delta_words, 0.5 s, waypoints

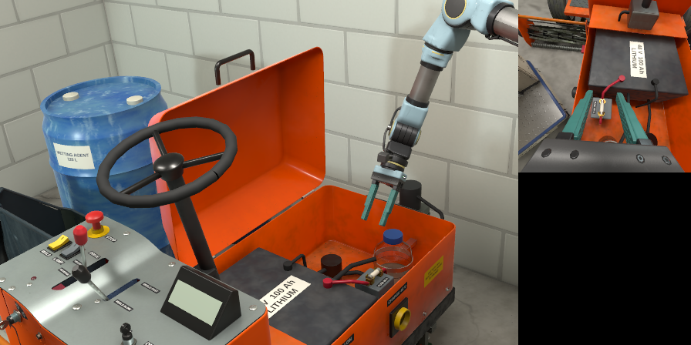R 224 886 1439, -42 77 -47, -75 0 66, 44. Camera 1060, -4 45 89, 100 9 0

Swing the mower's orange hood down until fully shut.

R left 1 up 38 near 1
